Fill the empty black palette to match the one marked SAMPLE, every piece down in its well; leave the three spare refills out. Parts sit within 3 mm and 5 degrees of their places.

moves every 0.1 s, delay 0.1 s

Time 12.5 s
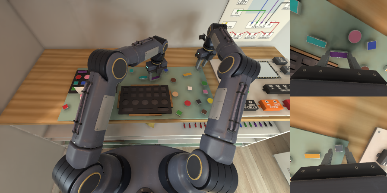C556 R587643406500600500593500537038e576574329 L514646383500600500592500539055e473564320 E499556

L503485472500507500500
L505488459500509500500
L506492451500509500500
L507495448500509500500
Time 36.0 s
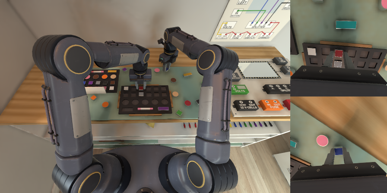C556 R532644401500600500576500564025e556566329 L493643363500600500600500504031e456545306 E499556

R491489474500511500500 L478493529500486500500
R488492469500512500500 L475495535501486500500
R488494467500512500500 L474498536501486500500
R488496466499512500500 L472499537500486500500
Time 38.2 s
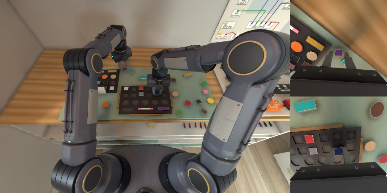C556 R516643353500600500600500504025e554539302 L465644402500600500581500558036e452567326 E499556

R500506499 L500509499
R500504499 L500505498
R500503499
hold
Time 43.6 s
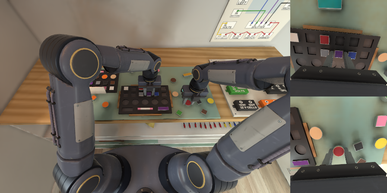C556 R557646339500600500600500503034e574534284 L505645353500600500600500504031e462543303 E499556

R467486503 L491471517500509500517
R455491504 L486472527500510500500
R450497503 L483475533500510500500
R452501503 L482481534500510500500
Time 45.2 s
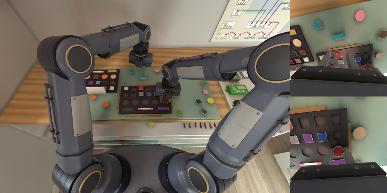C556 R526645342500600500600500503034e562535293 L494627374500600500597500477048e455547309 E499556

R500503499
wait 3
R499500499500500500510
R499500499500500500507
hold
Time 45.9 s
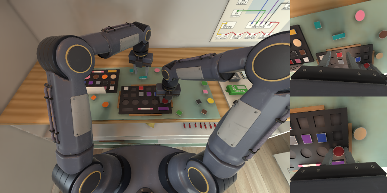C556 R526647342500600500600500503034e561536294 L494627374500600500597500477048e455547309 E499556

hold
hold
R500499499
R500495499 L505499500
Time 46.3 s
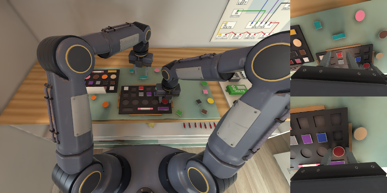C556 R526647342500600500600500503041e561536295 L494627374500600500597500477048e455547309 E499556

R500488499 L514500501
R508485499500497500500 L526501502
R524487499500493500500 L536503502
R539491499500491500497 L541505503
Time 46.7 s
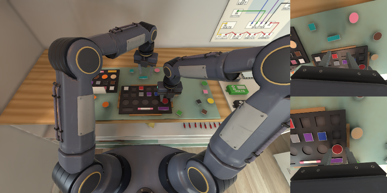C556 R529642342500600500600500506041e563535292 L502628375500600500597500477048e460549311 E499556

R549494499500491500500 L541506504
R553497499500490499500 L540508504
R555499498500490499500 L541510503
R552501498500490499500 L540511503
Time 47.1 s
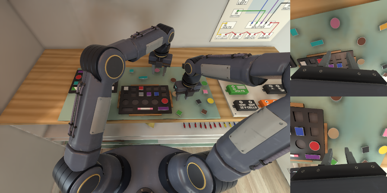C556 R551640342500600500598500521038e572534285 L520631378499600499597500477048e472557315 E499556

R549503499500490500500 L538512503
R540504499500491500500 L536515503
R528506499500493499500 L532518503
R514505499500496499500 L523517502
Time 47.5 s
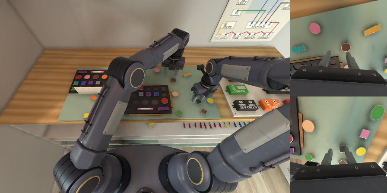C556 R570642342499600500594501534038e578535281 L536637379499600499597500477048e485570319 E499556

R505502499 L513515501
L506510500
hold
hold
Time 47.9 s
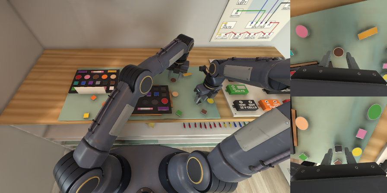C556 R573643342500600500593500536038e579535281 L542643380500600499597500477048e492579320 E499556

hold
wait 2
L499504499
L499509499
L499510499
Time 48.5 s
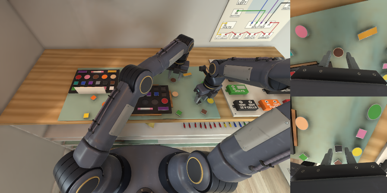C556 R573643342500600500593500536038e579535281 L542644380500600500597500477048e492579320 E499556

L499508499
L499505499
hold
hold
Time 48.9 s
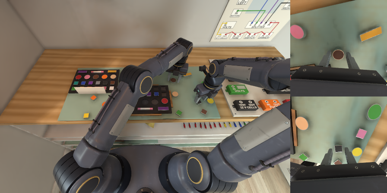C556 R573643342500600500593500536038e579535281 L542648380500600500597500477048e492580321 E499556

L499499499501500500480
hold
hold
hold
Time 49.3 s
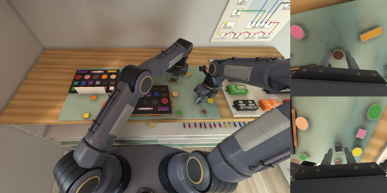C556 R573643342500600500593500536038e579535281 L542648380500600500597501477041e492580321 E499556

hold
hold
L499498498
L499492499
L497485498
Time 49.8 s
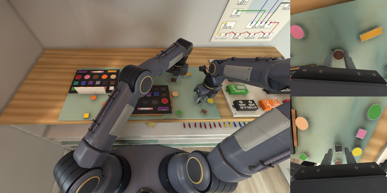C556 R573643342500600500593500536038e579535281 L542648380499600500597501477034e492579320 E499556

L488482489
L477483479
L468486471e465453488
L462491466e461455485
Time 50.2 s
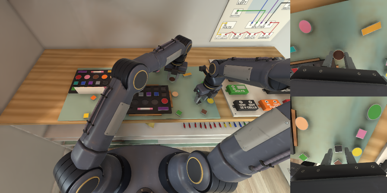C556 R573643342500600500593500536038e579535281 L537641376500600501597501477034e486568317 E499556

L458495463499500500500e462459481
L456497461
L457499462
L458501462
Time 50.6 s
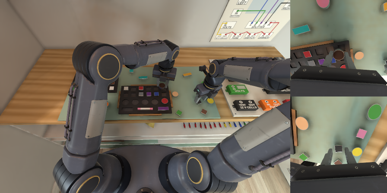C556 R573643342500600500593500536038e579535282 L521639361500600501597500477034e469549309 E499556

L459503463
L463505467
L472507475
L482508484
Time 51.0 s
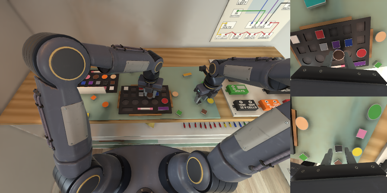C556 R573643342500600500593500536038e579535282 L504640345500600501597500477034e456539299 E499556

L491505492
hold
hold
hold
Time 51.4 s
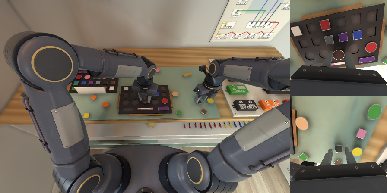C556 R573643342500600500593500536038e579535282 L499643341500600500597500477034e454538297 E499556

R499504499 L500504499
R500508499 L500507499
R500510500 L499508499
R499508499 L499506500
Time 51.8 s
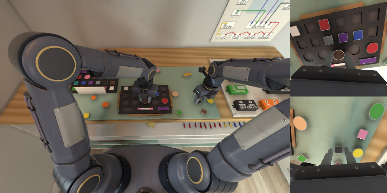C556 R573646342500600500593500536038e579536283 L499645341500600500597500477034e454539297 E499556

R499504499 L499504500
R500501499 L500503499
hold
hold
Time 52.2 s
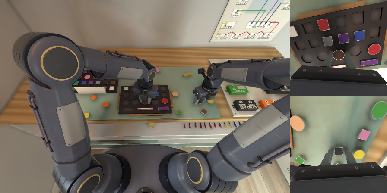C556 R573648342500600500593500536038e579536285 L499647341500600500597500477034e455539298 E499556

hold
R499499499501500500480 L499500499500500500510
L499500499500500500507
hold
hold
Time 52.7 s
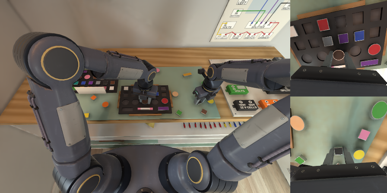C556 R573648342500600500593500536026e579536284 L499647341500600500597500477038e455539299 E499556

hold
hold
R499495500 L500495499
R499488500 L500488499
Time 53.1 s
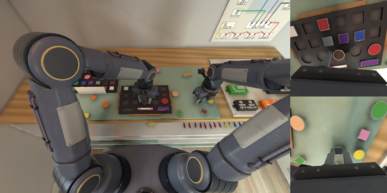C556 R573648342500600500593500536025e579536284 L499647341500600500597500477041e455539299 E499556

R492483500500501500500 L492485500500502500500
R479483501500503500500 L479487501500504500500
R464486504500505500500 L465491502500506500491
R453489506500505500500 L456493503500507499500
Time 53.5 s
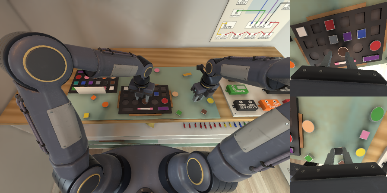C556 R567641343500600501594500533025e578535281 L494641341500600500596500473041e451537296 E499556

R447492506499505500500 L452495504500507500500
R446495505500505500500 L450497504500506500500
R447497506500505500500 L452498503500506500500
R446497506500505500500 L451499503500506500500
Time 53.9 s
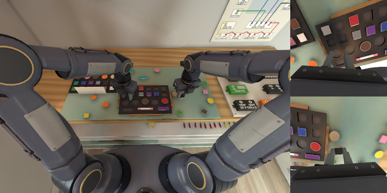C556 R545638345500600500597500526025e572534286 L473640343500600500593500464032e439536290 E499556

R446498506500505500500 L451499504500507501500
R447499506501505501500 L452500504500507501500
R447500506501505501500 L452501504500506500500
R447500506500505501500 L451501504500506500500
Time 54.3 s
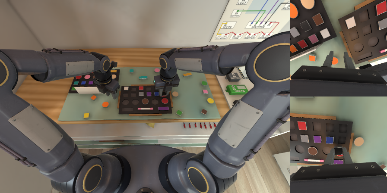C556 R521638348500600500598500518025e562536295 L452640344500600500589500454032e430535285 E499556

R447501506500505500500 L453502503500506501500
R447502506500505500500 L456504503500507501500
R450504506500505501500 L466505503501506500500
R453506505500505501500 L476506502501504500500
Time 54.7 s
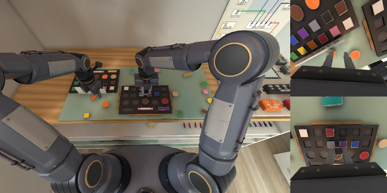C556 R498639351501600500599499510025e548539302 L432641346500600500584500446032e424536283 E499556

R461507504501505500500 L487505500500503501500
R474507503501504500500
R487506501 L500499499
R497502500
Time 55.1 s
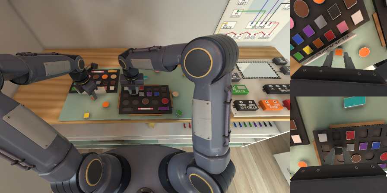C556 R483642352501600500600499504025e535544307 L427643346500600500582500443032e422537283 E499556

R500500499
hold
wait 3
R502499500 L502499500
hold
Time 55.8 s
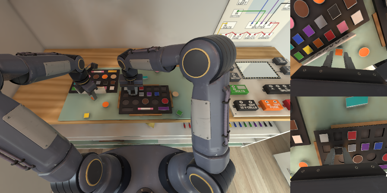C556 R483643352500600500600500504025e534545307 L427643346500600500582500443032e422537283 E499556

hold
hold
R501504499 L501504498
R501507498500501500500 L501509498
R501508498 L501510499
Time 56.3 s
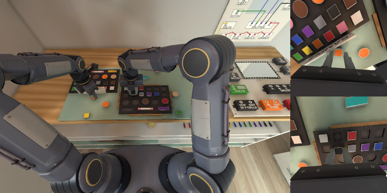C556 R483644352501600500600499504025e534545308 L428644346500600500582500443032e422537284 E499556

R501505499 L501508499
R501504499
R501503499
R501502499 L501499499
